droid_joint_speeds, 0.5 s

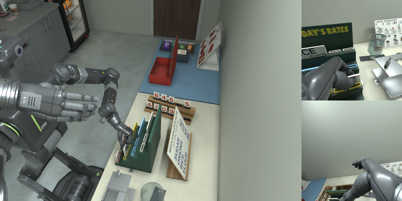R joints 112 38 -35 91 84 -101 87, 409 -154 730, 20 78 -60, 97 -23 3, 96, tips 15 -12 123, 21 106 124, 4 106 125, -13 107 122, -28 104 102. L joints 42 49 -68 130 18 -62 98, 402 70 148, 11 -53 -84, -99 -11 -6, 0, tips 15 -38 125, 16 -54 126, 6 -44 64, -10 -42 57, -22 -41 52. Torso joints 381. Base. Camera 710 -496 1106, -20 69 -70, 96 27 -1

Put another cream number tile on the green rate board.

[0.00, 0.00, 0.00, 0.00, 0.00, 0.00, 0.00, 0.00, 0.000, 0.000, 0.000, 0.000, 0.000, 0.000, 0.000, 0.000, 0.000, 0.000, 0.000, 0.000, 0.000, 0.000, 0.000, -0.02, 0.00, 0.00, -0.04, 0.06, 0.07, -0.01, 1.00, 0.000, 0.000, 0.000, 0.000, 0.000, 0.000, 0.000, 0.000, 0.000, 0.000, 0.000, 0.000, 0.000, 0.000, 0.000, 0.000, 0.000, 0.000, 0.000]
